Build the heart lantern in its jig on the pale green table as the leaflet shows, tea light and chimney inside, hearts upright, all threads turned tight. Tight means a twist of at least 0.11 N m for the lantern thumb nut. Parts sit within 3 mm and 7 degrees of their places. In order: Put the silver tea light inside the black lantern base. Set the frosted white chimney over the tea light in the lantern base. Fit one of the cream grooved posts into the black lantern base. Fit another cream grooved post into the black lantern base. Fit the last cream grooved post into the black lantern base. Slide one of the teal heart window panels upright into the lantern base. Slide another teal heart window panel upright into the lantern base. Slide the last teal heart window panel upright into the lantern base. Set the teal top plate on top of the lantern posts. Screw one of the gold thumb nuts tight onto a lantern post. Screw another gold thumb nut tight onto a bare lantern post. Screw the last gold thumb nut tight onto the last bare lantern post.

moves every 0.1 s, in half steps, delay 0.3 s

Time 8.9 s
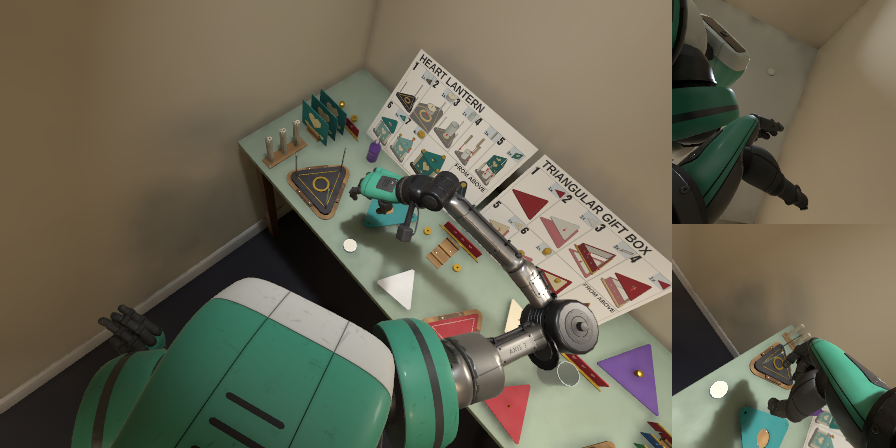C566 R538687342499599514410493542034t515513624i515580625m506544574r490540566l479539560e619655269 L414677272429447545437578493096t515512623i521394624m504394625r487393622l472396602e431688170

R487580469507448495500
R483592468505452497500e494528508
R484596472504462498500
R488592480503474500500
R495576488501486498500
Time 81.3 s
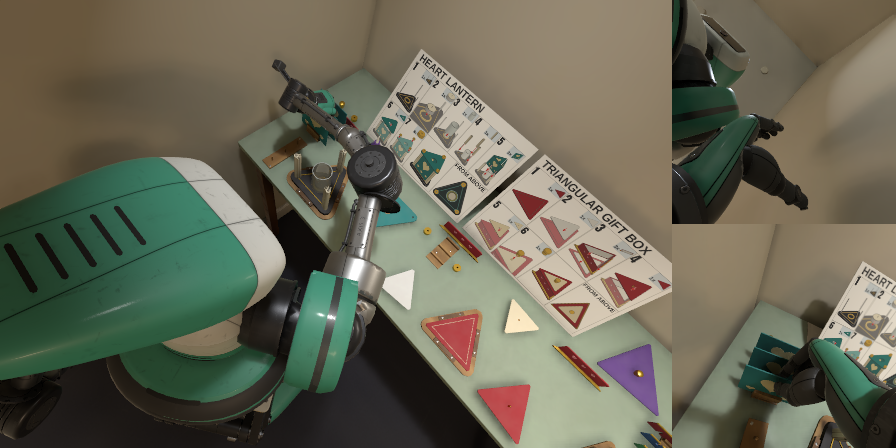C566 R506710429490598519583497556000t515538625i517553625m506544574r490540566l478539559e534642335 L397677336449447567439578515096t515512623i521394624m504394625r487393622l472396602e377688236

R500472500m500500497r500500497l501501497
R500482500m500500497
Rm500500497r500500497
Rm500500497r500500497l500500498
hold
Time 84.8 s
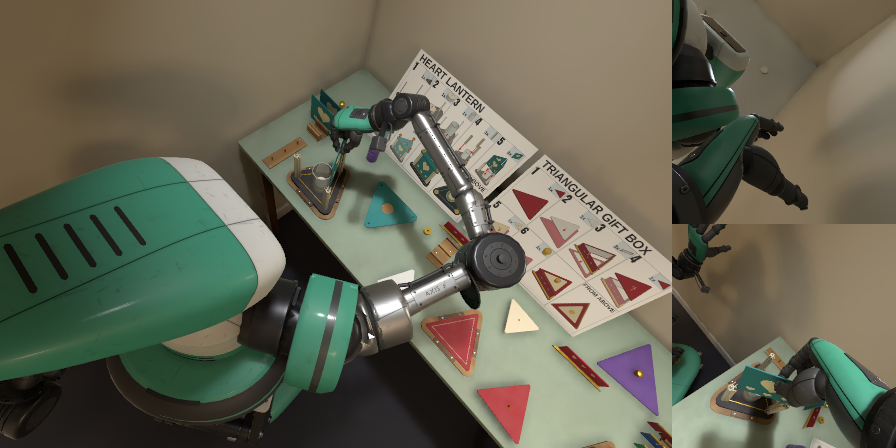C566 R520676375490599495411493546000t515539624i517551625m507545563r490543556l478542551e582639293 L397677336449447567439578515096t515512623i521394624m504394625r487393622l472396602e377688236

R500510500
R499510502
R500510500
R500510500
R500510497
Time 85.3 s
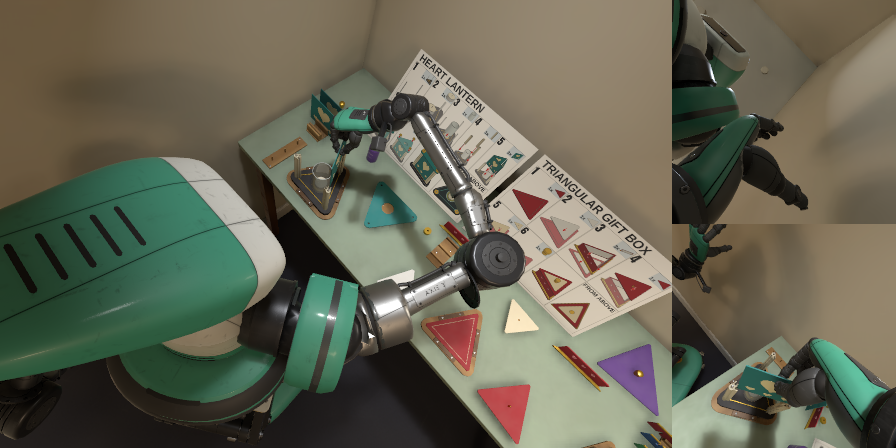C566 R520678375490599494411494545000t515539624i517551625m507545563r490543556l478542551e582640293 L397677336449447567439578515096t515512623i521394624m504394625r487393622l472396602e377688236

R498510496
R498510496
R498510499497500500500
R502510501
R502510504496500502500
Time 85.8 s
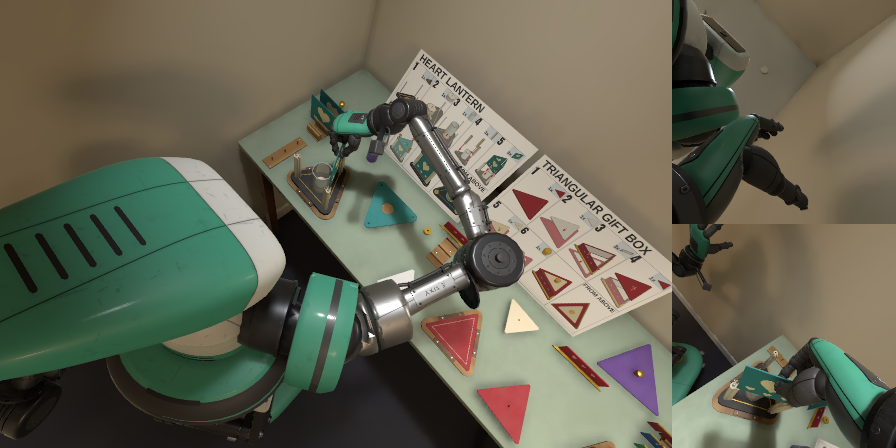C566 R520680374490599494411494545000t515539624i517551625m507545563r490543556l478542551e582641293 L397677336449447567439578515096t515512623i521394624m504394625r487393622l472396602e377688236

R502510504496500502500
R501508506493500502500
R502508507493500502500
R504508508493500502500
R502508507493500502500
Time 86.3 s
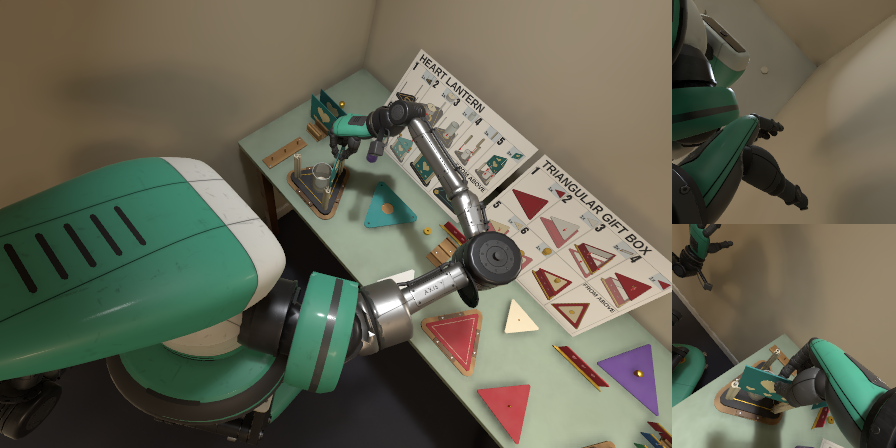C566 R520683375489599491411494546000t515539624i517551625m507545563r490543556l478542551e581642294 L397677336449447567439578515096t515512623i521394624m504394625r487393622l472396602e377688236

R502506504
R500502503
hold
hold
R500514500
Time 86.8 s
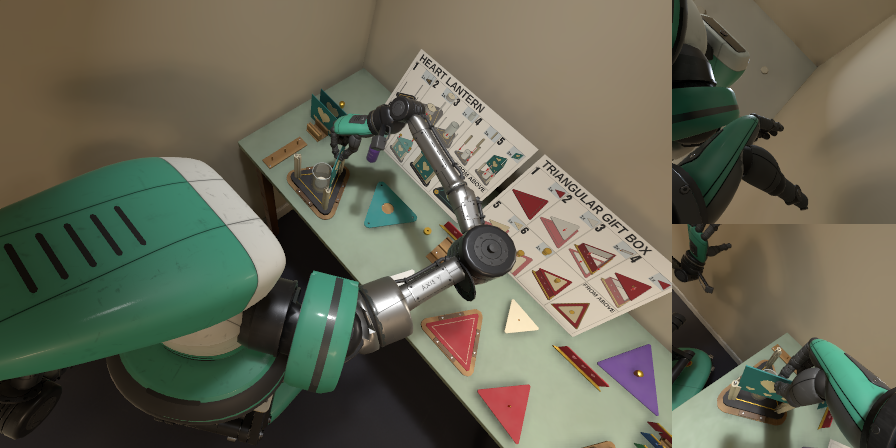C566 R521685376487598485411495546000t515539624i517551625m507545563r490543556l478542551e580643297 L397677336449447567439578515096t515512623i521394624m504394625r487393622l472396602e377688236

R501530498
R501544498e501508498
R501546498
R500548500
R500548500
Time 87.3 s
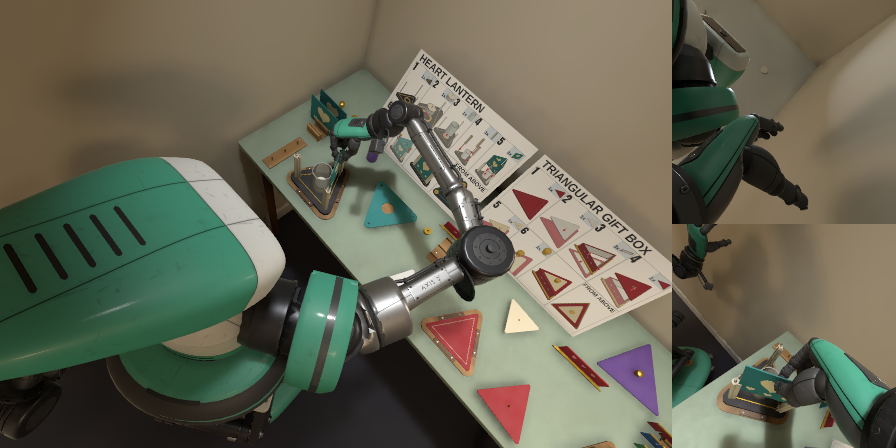C566 R521689376487598485411495546000t515539624i517551625m507545563r490543556l478542551e580644297 L397677336449447567439578515096t515512623i521394624m504394625r487393622l472396602e377688236

R500546500
R501544498
R500536500
R500526500
R500514500
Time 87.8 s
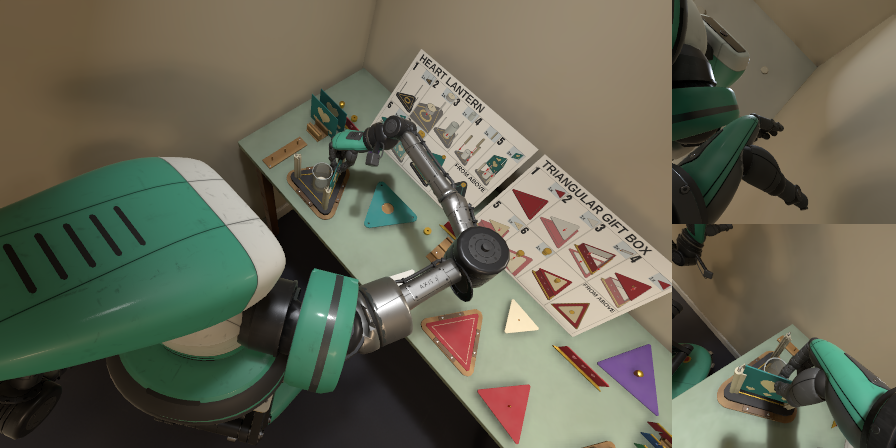C566 R521702376487598485411495546000t515539624i517551625m507545563r490543556l478542551e580647298 L397677336449447567439578515096t515512623i521394624m504394625r487393622l472396602e377688236

hold
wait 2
Rt501506498i501494498
Rt500501500i500499500
Rt500499500i500501500
Rt500498500i500501500
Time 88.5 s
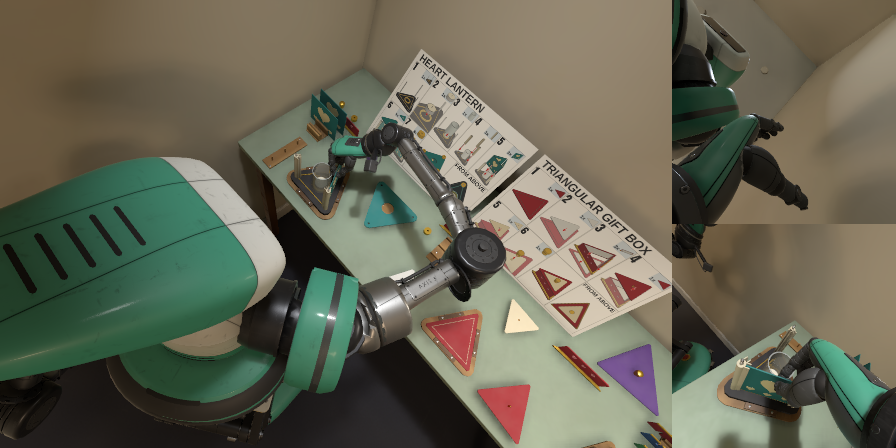C566 R521707376487598485411495546000t515539624i517551625m507545563r490543556l478542551e580650298 L397677336449447567439578515096t515512623i521394624m504394625r487393622l472396602e377688236

Rt500498500i500502500
Rt500497500i499503500
Rt500492500i498511500m500499504r500498504l501498502
Ri499511500l500499503
Ri499509500m500499508r500498507l501498506
Rl500500504
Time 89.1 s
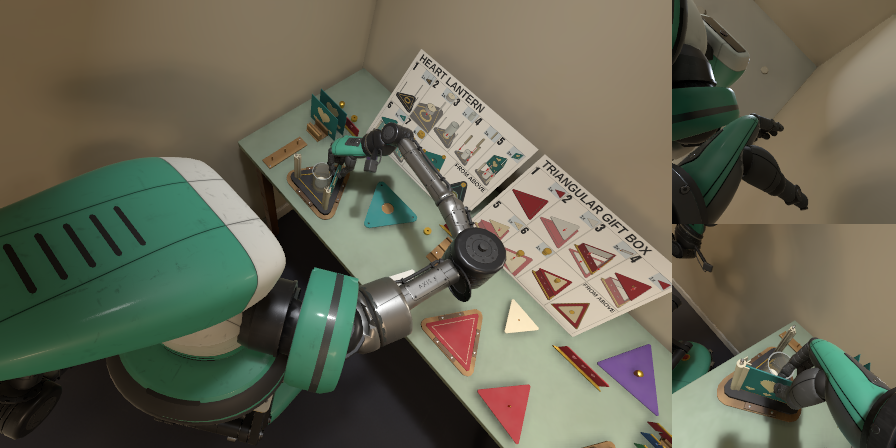C566 R521707376487598485411495546000t515535624i516554625m507545563r490543556l478542551e580650298 L397677336449447567439578515096t515512623i521394624m504394625r487393622l472396602e377688236

Ri500502500l500500502
Rm500500502r500500502l500500502
R500488500m500500502r500500502
R500466500m500500502r500500502e501484498
R498446506500504500500m499500502r500500502l500500501e500476500
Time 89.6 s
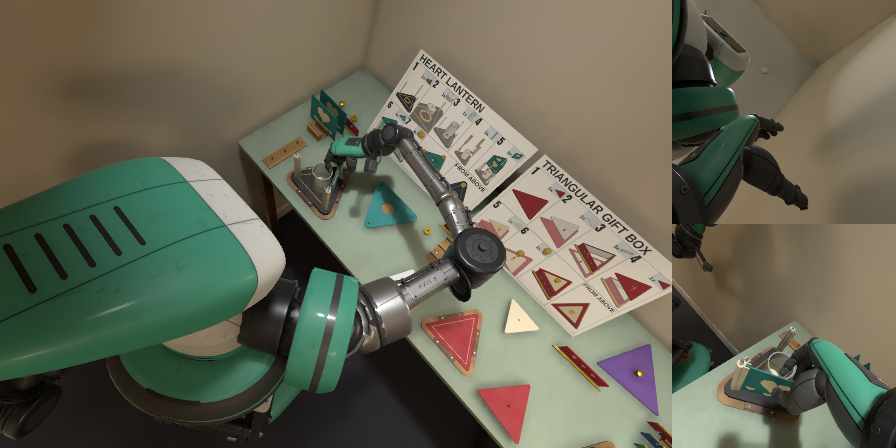C566 R521707376487598485411495546011t515529624i515565625m507543571r490541563l478540557e580650298 L397677336449447567439578515096t515512623i521394624m504394625r487393622l472396602e377688236

R497434513500514500500e500474500
R496440527500528500500m500500501e501476496
R497462542500544500500l501499501e497478503
R494482552499554502500
R493490553500556500500
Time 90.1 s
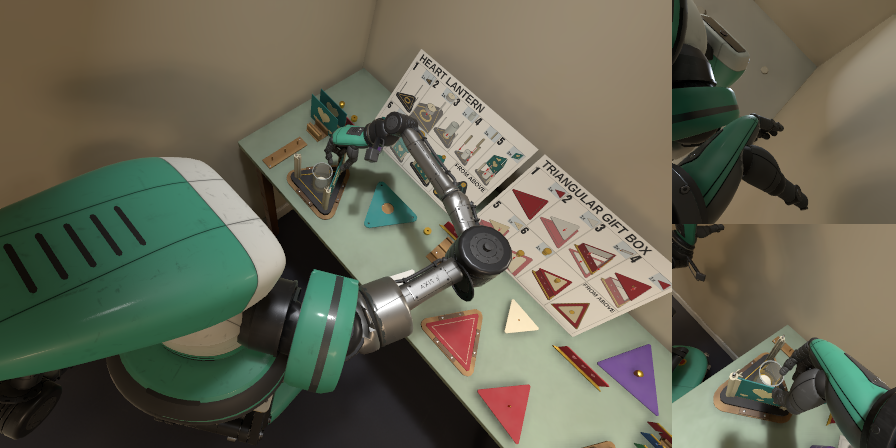C566 R521695378486598486414495552011t515528624i516565625m506543574r490541566l478540559e580646298 L397677336449447567439578515096t515512623i521394624m504394625r487393622l472396602e377688236

R491494552500556500500
R493494553500556500500
R493496553500556500500e484466520
R493498553501556498500
R493500553501558498500
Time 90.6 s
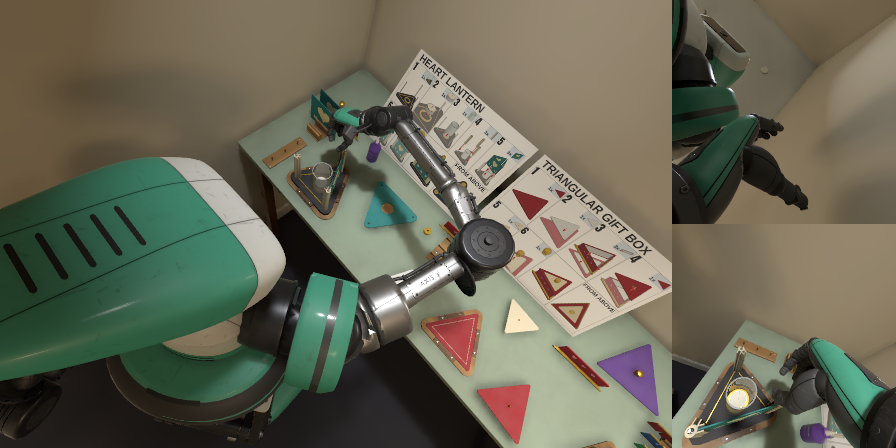C566 R519691391480598493447496585011t515528624i516565625m507543574r490541566l479539560e579641299 L397677336449447567439578515096t515512623i521394624m504394625r487393622l472396602e377688236

R491502555501558498500
R491502555501556498500
R493504553501556498500
R491508552501558498500e449480549
R490508554501558498500e441480553
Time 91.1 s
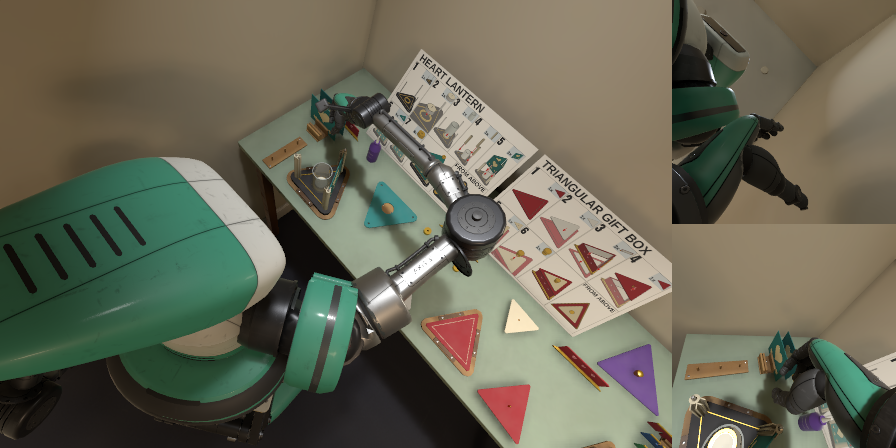C566 R517691405479598502494496600011t515528624i516565625m507543574r490541566l479539560e573633306 L397677336449447567439578515096t515512623i521394624m504394625r487393622l472396602e377688236

R490510554501558498500e437490555
R490510554500556500500e429498555
R493518553498556499500
R491516555500556497500
R491520552501556498500
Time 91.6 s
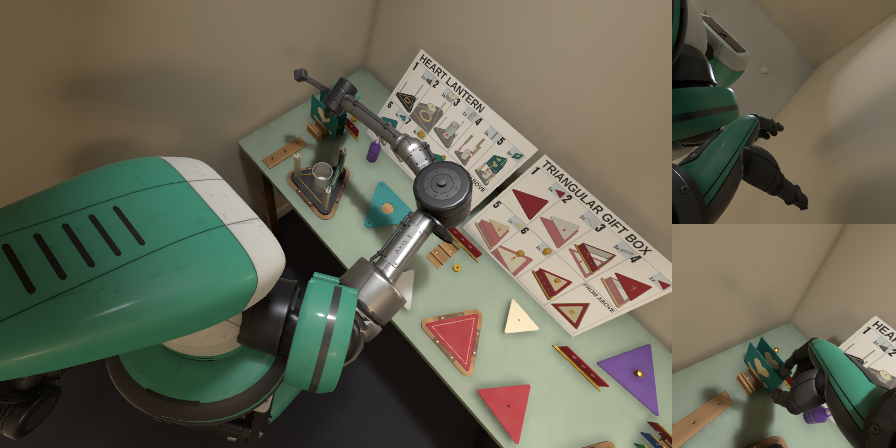C566 R515693419482598512542496590011t515528624i516565625m507543574r490541566l479539560e560628319 L397677336449447567439578515096t515512623i521394624m504394625r487393622l472396602e377688236

R489524548501554498500
R491530536500542500500
R494536521500524500500
R499532507
R502518501501502498500
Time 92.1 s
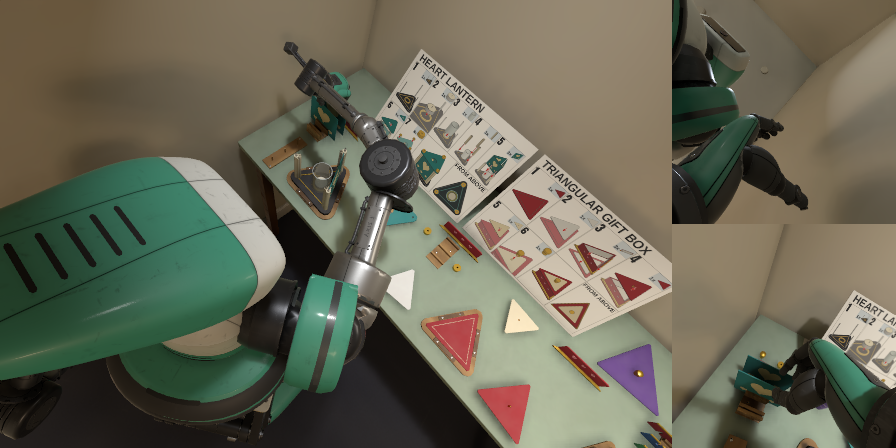C566 R513698433490598518579497561011t515528624i516565625m507543574r490541566l479539560e539634332 L397677336449447567439578515096t515512623i521394624m504394625r487393622l472396602e377688236

hold
hold
hold
R500516500
R500532500e493510502
R500540500502502501500
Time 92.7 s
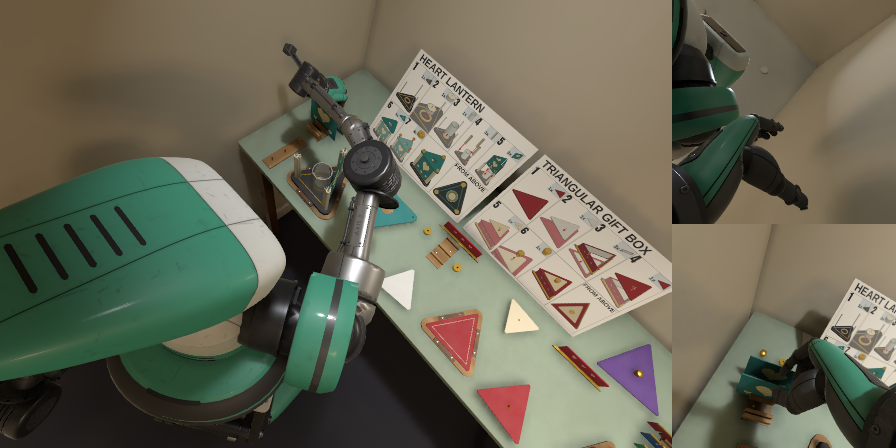C566 R512703434491598519583497555011t515528624i516565625m507543574r490541566l479539560e532639335 L397677336449447567439578515096t515512623i521394624m504394625r487393622l472396602e377688236

R499534502
R498522499
hold
R500500500
R500500500t500502500i499498500
